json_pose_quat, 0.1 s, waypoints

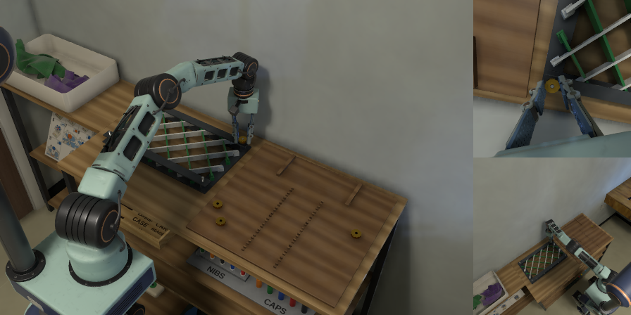R 705 36 57, -1 0 -100, -46 89 0, 28. Base. Camera -387 -668 1147, 61 41 -67, 55 -83 0
{"arm": {"position": [0.705, 0.036, 0.057], "rotation": [0.002, 0.237, -0.972, -0.002], "gripper": 0.028}, "base": [0.000, 0.000, 0.000]}

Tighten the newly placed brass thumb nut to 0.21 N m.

{"arm": {"position": [0.705, 0.037, 0.057], "rotation": [0.002, 0.003, -1.000, -0.002], "gripper": 0.000}, "base": [0.000, -0.001, 0.000]}
